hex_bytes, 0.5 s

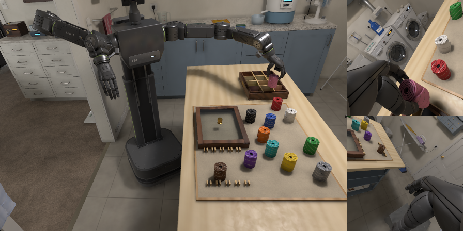R -283 453 830, 0 100 0, 43 0 -90, 81, tips 13 -10 103, 18 89 104, 3 90 105, -11 90 102, -24 88 86. L 505 572 1099, -1 100 0, -86 -1 51, 44, tips 12 -10 105, 20 -66 105, 5 -66 105, -8 -34 48, -18 -34 44. Base. Camera 723, -4 59 81, 100 7 0

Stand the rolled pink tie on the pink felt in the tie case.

8008008008008008000008008008008008008008008008008008008008008008005C06F58E080B8045B6A328008008008008008008037F48008008008007FC7F47F3800800800
